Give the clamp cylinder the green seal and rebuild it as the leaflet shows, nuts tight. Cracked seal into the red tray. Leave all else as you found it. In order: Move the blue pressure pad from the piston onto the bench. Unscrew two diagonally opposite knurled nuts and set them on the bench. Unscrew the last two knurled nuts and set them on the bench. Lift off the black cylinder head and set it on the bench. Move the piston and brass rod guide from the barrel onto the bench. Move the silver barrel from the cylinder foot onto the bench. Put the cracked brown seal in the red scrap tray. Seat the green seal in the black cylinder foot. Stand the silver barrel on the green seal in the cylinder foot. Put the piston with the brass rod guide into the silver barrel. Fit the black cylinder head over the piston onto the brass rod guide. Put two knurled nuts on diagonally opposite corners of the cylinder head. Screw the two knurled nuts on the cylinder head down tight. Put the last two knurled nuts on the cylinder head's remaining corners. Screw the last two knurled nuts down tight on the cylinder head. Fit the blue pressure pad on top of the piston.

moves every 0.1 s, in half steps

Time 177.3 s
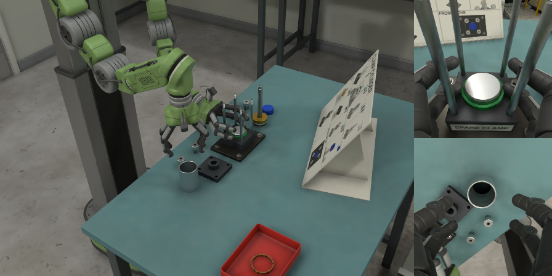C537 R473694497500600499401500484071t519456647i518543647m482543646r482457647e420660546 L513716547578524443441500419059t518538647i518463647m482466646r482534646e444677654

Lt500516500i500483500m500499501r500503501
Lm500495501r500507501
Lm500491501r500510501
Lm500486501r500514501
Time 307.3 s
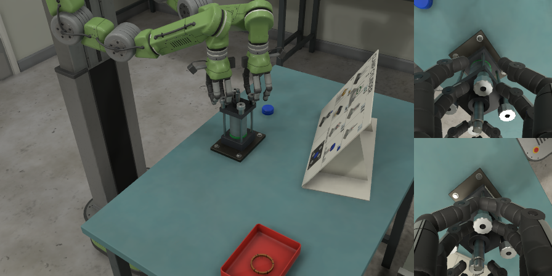C537 R498686544500600500470500595000t519493642i518502640m482517646r482482646e427645566 L528686550499600500529500404034t518525647i518475647m482474647r482525647e481638610

L498500501
L501500502
hold
hold
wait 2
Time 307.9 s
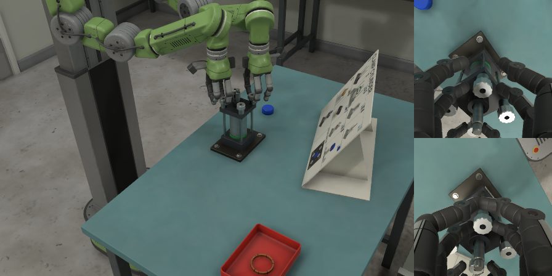C537 R498686544500600500470500595000t519493642i518502640m482517646r482482646e427645566 L529686550499600500529500404034t518525647i518475647m482474647r482525647e481638610

R494496502500524500500 L496498498499522498500
R494496505500542500500 L496498495499540498500
R494496505499534498500 L496498495500530500500
Rm500453465
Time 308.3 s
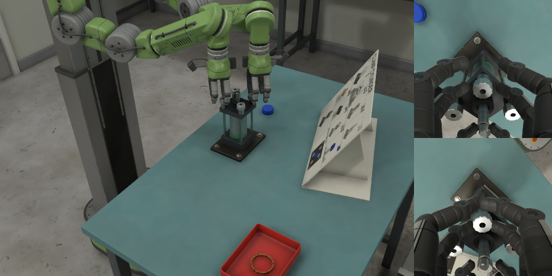C537 R499686545500600500488500599000t519493642i518502640m482515646r482482646e427646566 L529687549500600500511500401034t518525647i518475647m482474647r482525647e481637609

R489496499500504500500
Rm500454466
L494496502
hold
hold
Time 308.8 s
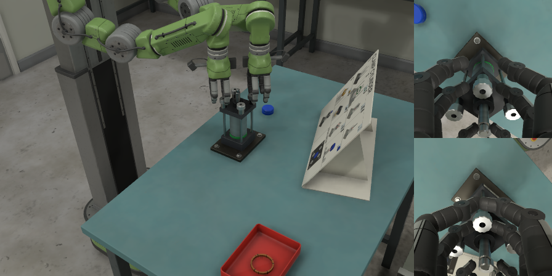C537 R499686545500600500489500599000t519493642i518502640m482515646r482482646e427646566 L529687549499600500510500401034t518525647i518475647m482474647r482525647e481637609

L493496501
hold
hold
hold
hold
hold
L493496501
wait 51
R487498500500504500500t500521486i500473480m500457469r500545469 L493496501500502500500t500499500i500501500m500501500r500499500
Rt500508496i500488494m500472485r500530485e494492499
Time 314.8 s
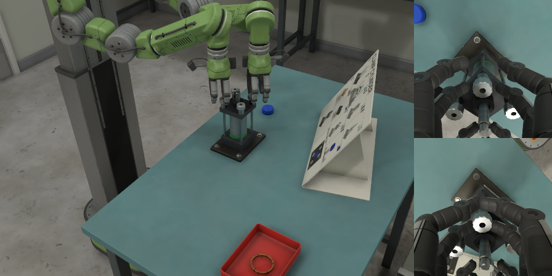C537 R499686545500600500490500599000t519493642i518502640m482515646r482482646e427646566 L529687549499600500510500400034t518525647i518475647m482475647r482525647e481637609

R486498498t500491503i500512505m500497498r500505498 L491496502
R486498498500494500500t500488505i500517507m500504501r500498501 L491496502500494497500t500499500m500501500
R489498493500456500500t500486504i500520506m500507501r500494501 L491498508500456497500i500501500m500502500r500498500
R494498489500422500500t500499502i500502503m500502501r500499500 L492498512500420500500t500497500i500503500m500503500r500497500
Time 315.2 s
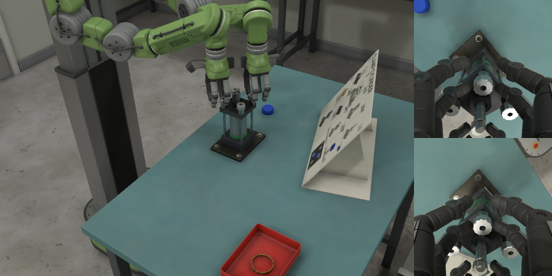C537 R497686544500600500469500595023t519479647i518519646m482521647r482478647e426644566 L528686550500600500530500405031t518523647i518476647m482476647r482524647e480638610

R498498491500440500500t500504500i500496500 L496498511500438500500t500491500i500508500m500508500r500492500
Rm500499500 L501498504500478500500t500488500i500512500m500512500r500488500
R503500500500500500500t500505500i500496500 L501500502500502500500t500492496i500513495m500513495r500487495
R501500504500508500500t500504499i500495498m500493498r500507498 L500500503500508500500t500483490i500527485m500528484r500470484
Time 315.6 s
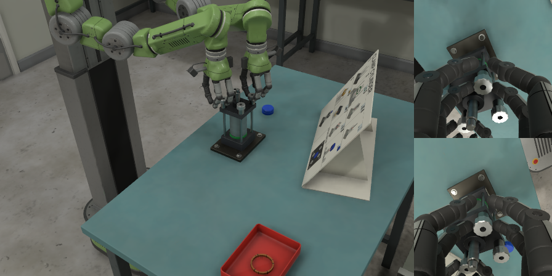C537 R498686543500600500453500589009t519486646i518512646m482521647r482479647e426643566 L528686551500600500546500411005t518511644i518490644m482482647r482519647e480639610

R497498505500518500500t500515494i500478490m500475490r500524491 L500500503500518500500t500475483i500536473m500543470r500457470
R495496507499528498500t500526485i500463476m500459477r500540478 L502498499500528500500t500477485i500531476m500545467r500453467
R496496508499536498500t500529480i500461468m500452465r500548466 L504496499500536500500i500528479m500545468
R498496510500542500500t500526482i500466473m500454468r500546469 L507494499499542498500i500528480r500456469
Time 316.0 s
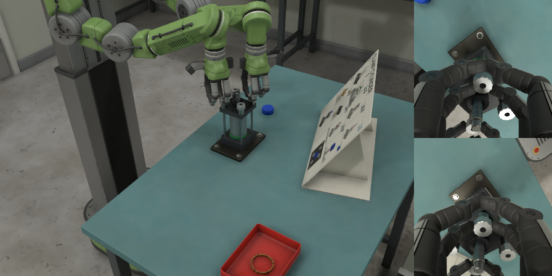C537 R497687544500600500473500596000t519493644i518502642m482517646r482482646e426645566 L527687549499600500527500404000t518506641i518497639m482485644r482515644e480638610

R499496508500544500500t500524484i500469476m500457471r500544472 L510494500499544498500
R499496508500542500500t500523485i500470477m500458472r500543473 L513494500500540497500m500542470r500458470
R503496507500526500500t500522486i500470478m500458473r500541474 L518492503500526497500r500462472
Ri500471479m500459474r500539475 Lt500477485i500531478m500540470r500463473
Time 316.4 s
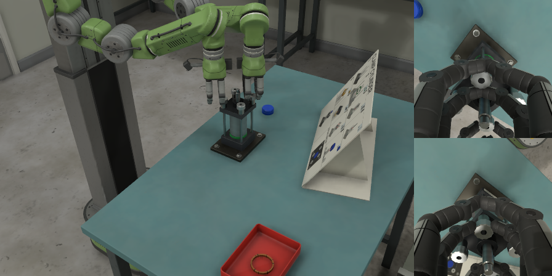C537 R496686545500600500496500600000t519493644i518502642m482517646r482484645e426646566 L525687548499600501504501400000t518506641i518497639m482497640r482503639e480637609

Rt499521487m500459475r500539476 Lt500475484i500532477m500533475r500468477
Ri500472480m500460475r500538477 Li500533476
Rt500521487 Lt500474484m500534474r500467476
Rm500460476
Lt500505504i500492506m500492505r500509506
